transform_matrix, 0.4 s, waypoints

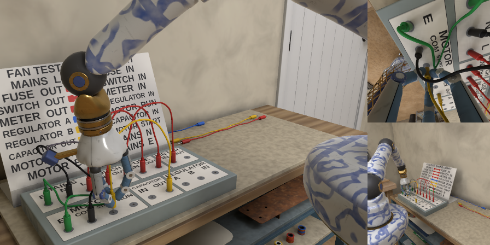R 456 381 89, 3 -16 -99, 64 -75 14, 6, tips 0 -15 147, 8 5 146, -8 6 146. Base. Camera -110 663 461, 73 -60 -34, -63 -77 0
matrix: 0.764 0.645 0.033 0.456 0.641 -0.752 -0.155 0.381 -0.075 0.140 -0.987 0.089; gripper: 0.006; thumb: 0.000 -0.015 0.147; index: 0.008 0.005 0.146; middle: -0.008 0.006 0.146
base: 0.000 0.000 0.000

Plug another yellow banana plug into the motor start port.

matrix: 0.763 0.645 0.033 0.456 0.642 -0.751 -0.155 0.381 -0.075 0.140 -0.987 0.081; gripper: 0.004; thumb: 0.000 0.003 0.138; index: -0.011 -0.007 0.132; middle: 0.011 -0.006 0.133
